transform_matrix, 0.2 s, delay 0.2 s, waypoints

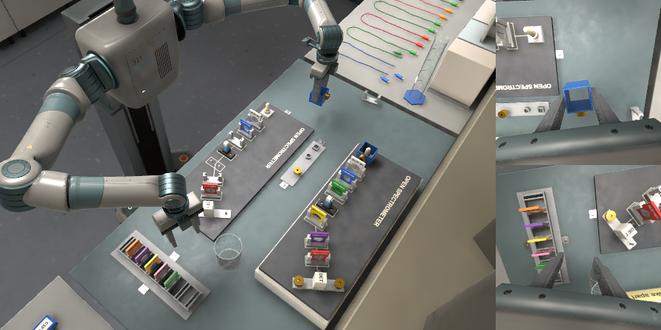R 574 -347 118, 0 1 -100, 28 96 1, 67. L 566 390 113, 1 0 -100, -11 99 0, 52. Base. Camera 1043 -646 1243, -35 45 -82, 78 62 0
right matrix: -0.959 0.283 -0.005 0.574 0.283 0.959 0.009 -0.347 0.007 0.007 -1.000 0.118; gripper: 0.067
left matrix: -0.994 -0.108 0.006 0.566 -0.108 0.994 0.002 0.390 -0.007 0.002 -1.000 0.113; gripper: 0.052
base: 0.000 0.000 0.000

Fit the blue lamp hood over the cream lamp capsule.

right matrix: -0.999 0.044 -0.005 0.602 0.044 0.999 -0.001 -0.443 0.005 -0.001 -1.000 0.086
left matrix: -0.972 0.233 0.004 0.530 0.233 0.972 -0.001 0.361 -0.005 0.000 -1.000 0.113; gripper: 0.048
base: 0.001 0.001 0.000
